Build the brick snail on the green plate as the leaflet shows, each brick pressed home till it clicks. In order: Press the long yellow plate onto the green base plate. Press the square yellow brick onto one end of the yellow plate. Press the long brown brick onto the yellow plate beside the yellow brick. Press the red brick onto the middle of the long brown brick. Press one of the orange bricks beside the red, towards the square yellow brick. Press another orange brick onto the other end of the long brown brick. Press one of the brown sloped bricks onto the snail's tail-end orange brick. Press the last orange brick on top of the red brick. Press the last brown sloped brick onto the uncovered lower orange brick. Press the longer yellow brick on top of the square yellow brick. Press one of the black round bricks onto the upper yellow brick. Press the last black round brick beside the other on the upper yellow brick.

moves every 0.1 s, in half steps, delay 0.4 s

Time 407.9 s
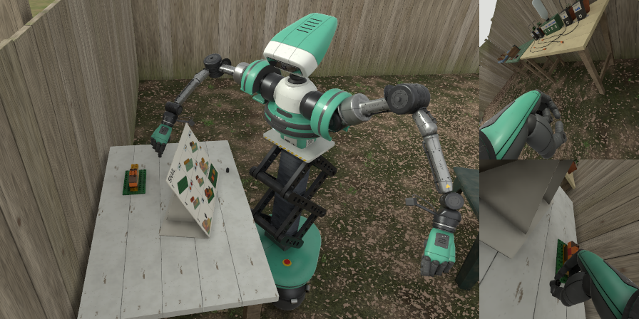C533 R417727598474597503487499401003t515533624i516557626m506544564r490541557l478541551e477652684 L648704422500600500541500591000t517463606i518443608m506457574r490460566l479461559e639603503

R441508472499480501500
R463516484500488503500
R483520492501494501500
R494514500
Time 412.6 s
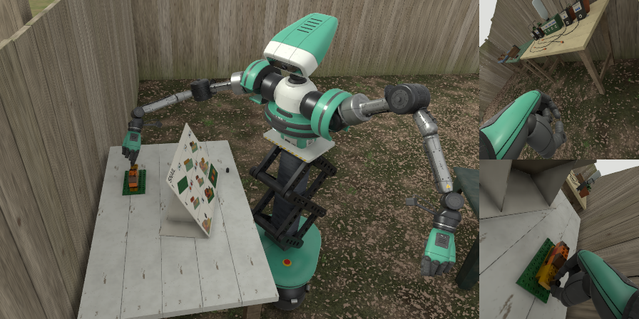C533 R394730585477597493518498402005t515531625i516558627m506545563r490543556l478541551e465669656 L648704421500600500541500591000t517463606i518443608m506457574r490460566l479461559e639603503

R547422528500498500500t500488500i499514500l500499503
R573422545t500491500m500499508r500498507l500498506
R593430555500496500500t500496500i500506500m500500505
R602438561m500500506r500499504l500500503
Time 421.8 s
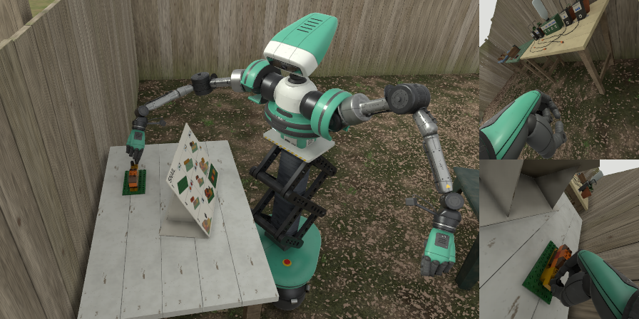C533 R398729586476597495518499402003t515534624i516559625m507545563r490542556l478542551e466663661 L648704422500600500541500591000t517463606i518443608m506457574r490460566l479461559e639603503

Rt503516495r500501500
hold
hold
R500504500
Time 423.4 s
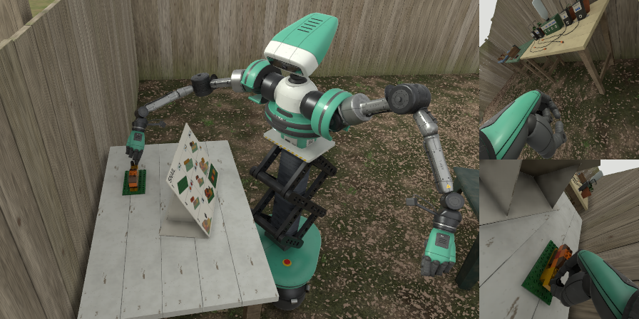C533 R398730586475597495518499402003t516533624i516558625m507545563r490543556l478542551e465664661 L648704422500600500541500591000t517463606i518443608m506457574r490460566l479461559e639603503

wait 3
R499500501
R499498501
R501496501
R501492501
R501492501
hold
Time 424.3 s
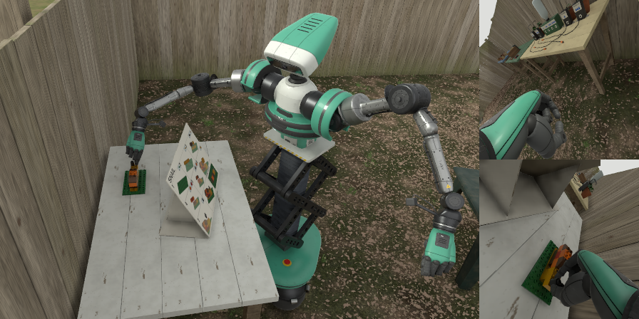C533 R397730586475597495518499402003t516533624i516558625m507545563r490543556l478542551e465663661 L648704421500600500541500591000t517463606i518443608m506457574r490460566l479461559e639603503

hold
hold
hold
hold
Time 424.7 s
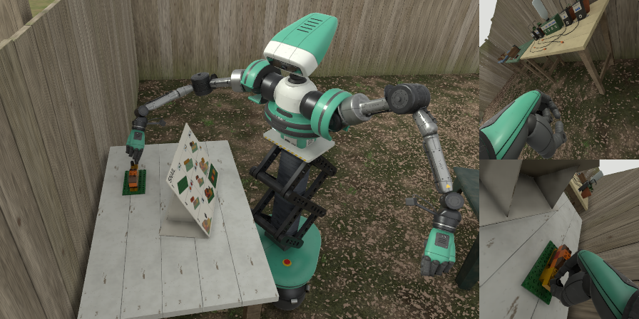C533 R398729586475597495518499402003t516533624i516558625m507545563r490543556l478542551e466663662 L648704421500600500541500591000t517463606i518443608m506457574r490460566l479461559e639603503

hold
R500500503501500499500
R499502504
R496504502
R496506499
R498506496
R500506497
R500504497501500501500
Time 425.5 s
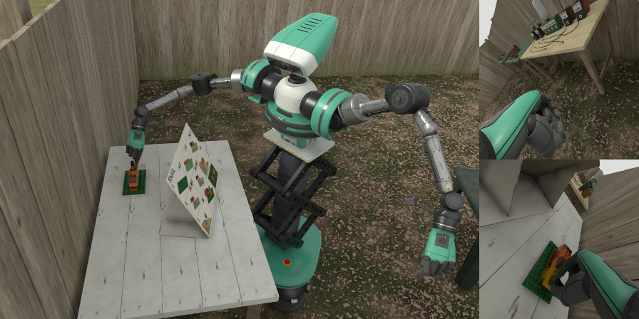C533 R397729586476597495518500402003t516533624i516558625m507545563r490543556l478542551e465663661 L648704421500600500541500591000t517463606i518443608m506457574r490460566l479461559e639603503

hold
R500504500
hold
hold
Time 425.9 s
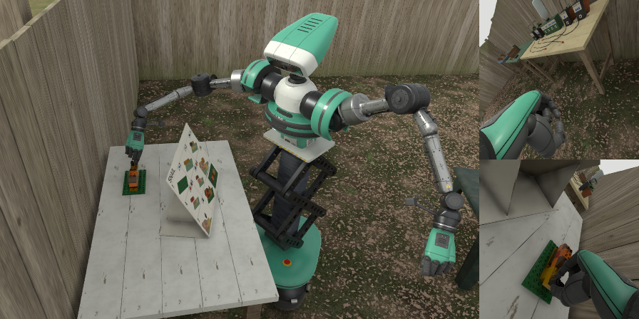C533 R397730586476597496518500402003t516533624i516558625m507545563r490543556l478542551e465664660 L648704422500600500541500591000t517463606i518443608m506457574r490460566l479461559e639603503

hold
R499506501
hold
hold
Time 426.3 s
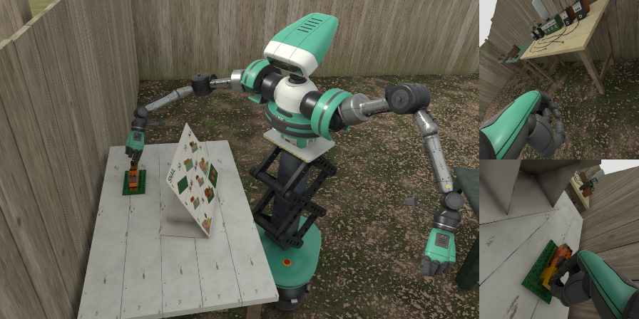C533 R397730586475597496518500402003t516533624i516558625m507545563r490543556l478542551e465664660 L648704422500600500541500591000t517463606i518443608m506457574r490460566l479461559e639603503

R499508501
hold
hold
hold
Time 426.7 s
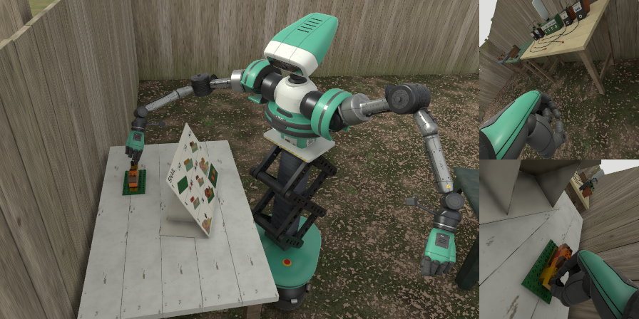C533 R397730586475597496518500402003t516533624i516558625m507545563r490543556l478542551e465664660 L648704422500600500541500591000t517463606i518443608m506457574r490460566l479461559e639603503

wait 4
Rt501516495
hold
hold
R499508501
hold
hold
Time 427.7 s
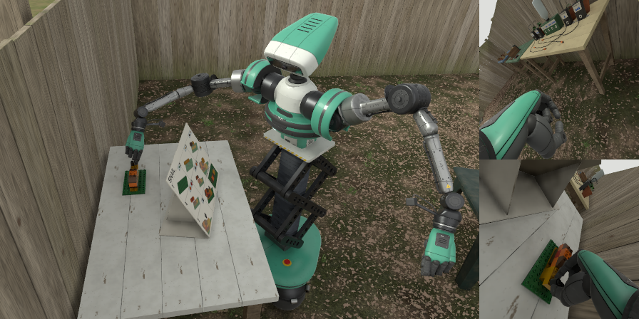C533 R397730586475597496518500402003t516533624i516558625m507545563r490543556l478542551e465664660 L648704422500600500541500591000t517463606i518443608m506457574r490460566l479461559e639603503

R499500501
hold
R500498500
R501494501
R501494501
hold
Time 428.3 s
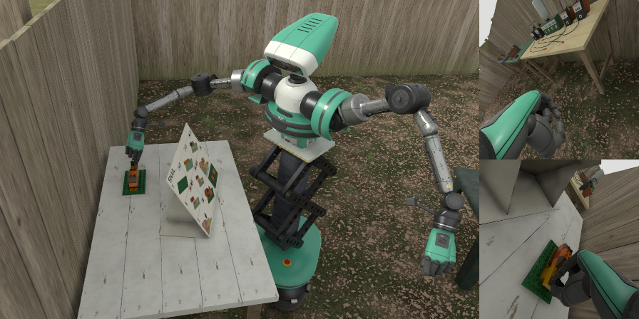C533 R397730586475597496518501402003t515533624i516558625m507545563r490543556l478542551e465664660 L648704422500600500541500591000t517463606i518443608m506457574r490460566l479461559e639603503

hold
hold
hold
hold
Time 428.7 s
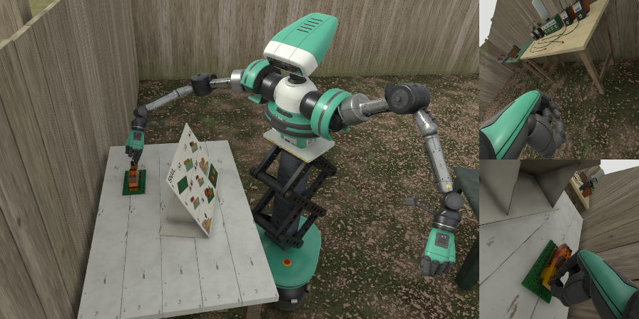C533 R397729586475597496518501402004t515533624i516558625m507545563r490543556l478542551e465663661 L648704421500600500541500591000t517463606i518443608m506457574r490460566l479461559e639603503

hold
hold
hold
R503500500
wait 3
R501500501
R503500503499500499500
R503502503
hold
R499502499
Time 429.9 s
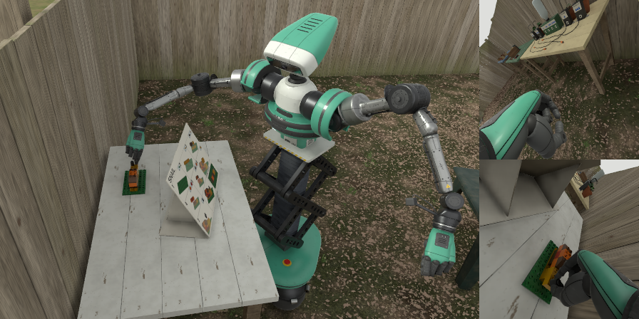C533 R397729586476597496518501402004t515533624i516558625m507545563r490543556l478542551e465663661 L648704421500600500541500591000t517463606i518443608m506457574r490460566l479461559e639603503

R497504497
R498506496
R498508496
hold
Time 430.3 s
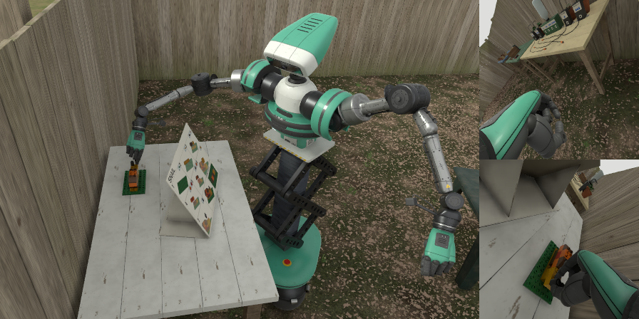C533 R398729586476597495518500402004t515533624i516558625m507545563r490543556l478542551e466663661 L648704422500600500541500591000t517463606i518443608m506457574r490460566l479461559e639603503

hold
hold
hold
R500508500
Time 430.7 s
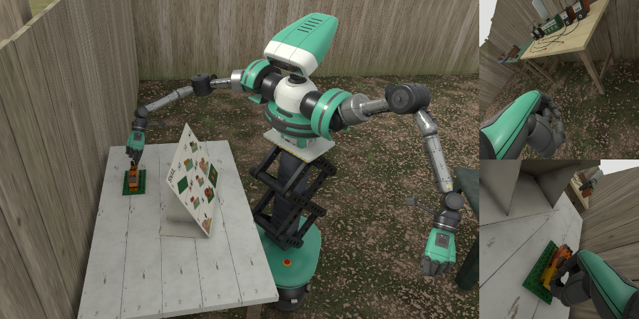C533 R397730586476597495518500402004t515533624i516558625m507545563r490543556l478542551e465664660 L648704422500600500541500591000t517463606i518443608m506457574r490460566l479461559e639603503

hold
hold
hold
hold
Rt503517495
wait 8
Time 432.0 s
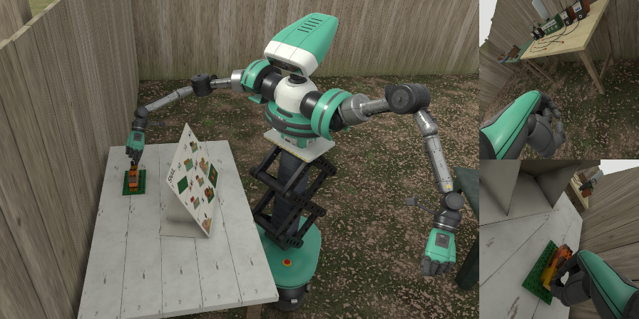C533 R397730586476597495518500402004t516533624i516558625m507545563r490543556l478542551e465664660 L648704422500600500541500591000t517463606i518443608m506457574r490460566l479461559e639603503

hold
R500500500
hold
R501496501
R503494500
R501494501
hold
R500498500
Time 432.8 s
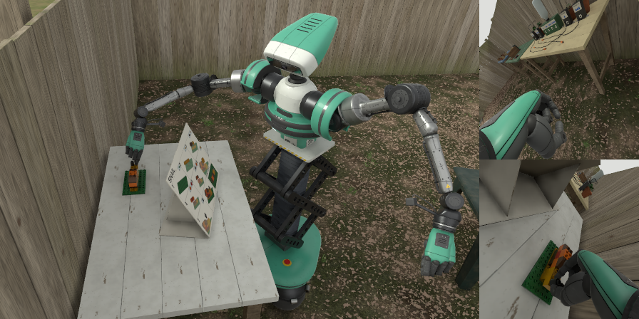C533 R398730586476597495518500402004t516533624i516558625m507545563r490543556l478542551e465664661 L648704421500600500541500591000t517463606i518443608m506457574r490460566l479461559e639603503

hold
hold
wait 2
R499502501499500501500
R496502504
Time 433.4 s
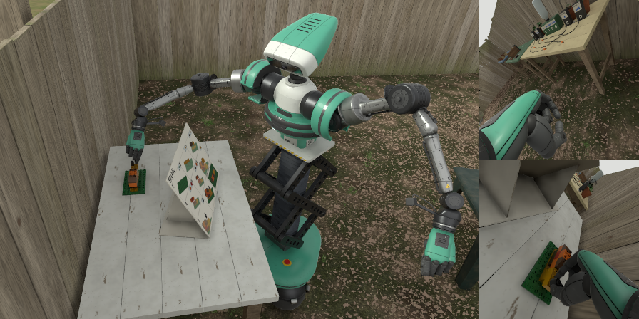C533 R398729586476597495518500402004t516533624i516558625m507545563r490543556l478542551e465663661 L648704421500600500541500591000t517463606i518443608m506457574r490460566l479461559e639603503

R496504502
R494506497500498500500
R497508494
R498506496
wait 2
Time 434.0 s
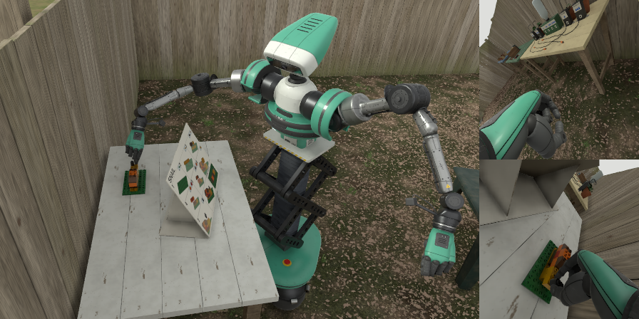C533 R397729586476597495518499402004t516533624i516558625m507545563r490543556l478542551e465664660 L648704422500600500541500591000t517463606i518443608m506457574r490460566l479461559e639603503

hold
R500506500
hold
R499508501
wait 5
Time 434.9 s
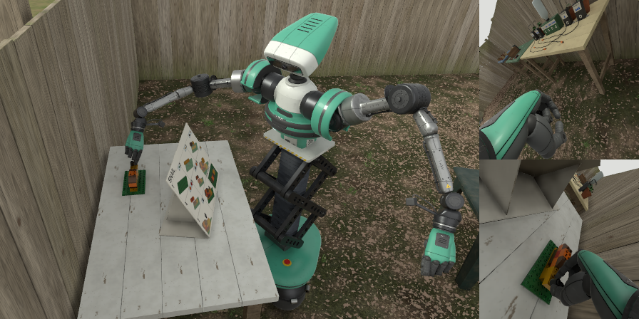C533 R397730585475597494519499402004t516533624i516558625m507545563r490543556l478542551e465664659 L648704422500600500541500591000t517463606i518443608m506457574r490460566l479461559e639603503

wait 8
R499500501
hold
R501498501t501517494
R501494501
R501494501
hold
hold
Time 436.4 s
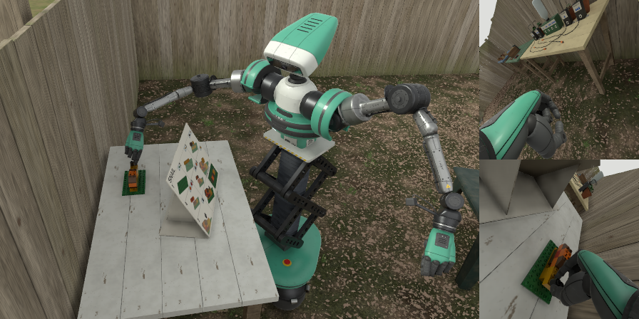C533 R397730585476597495519499402004t516533624i516558625m507545563r490543556l478542551e465664660 L648704421500600500541500591000t517463606i518443608m506457574r490460566l479461559e639603503

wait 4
R500502500
R500502500501502501500
R500504497
R498506496
R498508496
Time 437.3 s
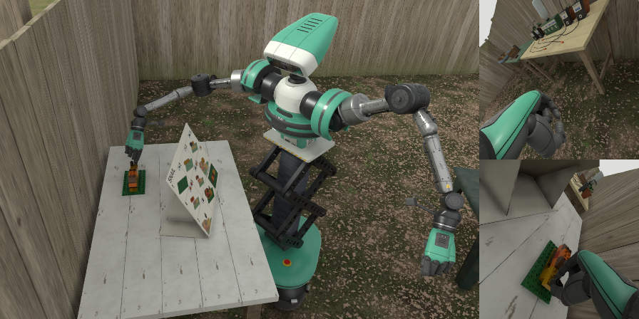C533 R397729586476597495519499402003t516533624i516558625m507545563r490543556l478542551e465664660 L648704421500600500541500591000t517463606i518443608m506457574r490460566l479461559e639603503

R497506497
hold
hold
hold
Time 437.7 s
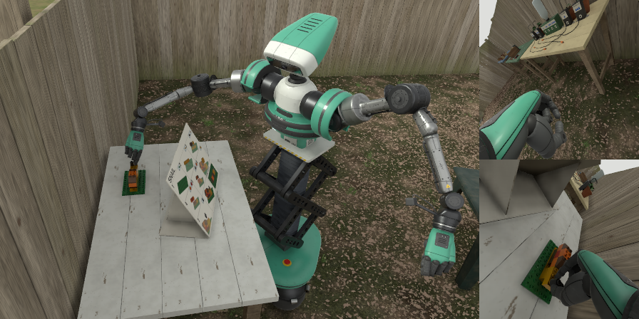C533 R397730585475597495518500402003t516533624i516558625m507545563r490543556l478542551e465664659 L648704421500600500541500591000t517463606i518443608m506457574r490460566l479461559e639603503

R500506500
hold
R499506501
R499506501
hold
